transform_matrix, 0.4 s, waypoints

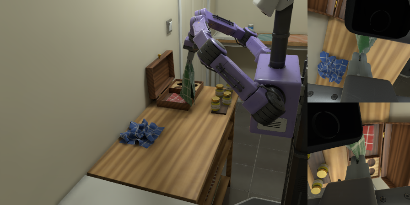R 484 -265 1121, 25 9 -97, 96 12 25, 2. L 471 -165 1121, 27 -14 -95, -96 -11 -26, 2. Base. Camera 77 1286 1642, 35 -82 -45, -93 -36 -7
right matrix: -0.134 0.960 0.246 0.484 0.989 0.116 0.087 -0.265 0.055 0.255 -0.965 1.121; gripper: 0.002
left matrix: 0.074 -0.959 0.272 0.471 -0.984 -0.114 -0.137 -0.165 0.162 -0.258 -0.952 1.121; gripper: 0.002
base: 0.000 0.000 0.000

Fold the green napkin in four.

right matrix: -0.162 0.955 0.247 0.488 0.986 0.144 0.090 -0.270 0.051 0.258 -0.965 1.121; gripper: 0.004
left matrix: 0.100 -0.955 0.279 0.471 -0.981 -0.142 -0.134 -0.169 0.167 -0.260 -0.951 1.121; gripper: 0.000
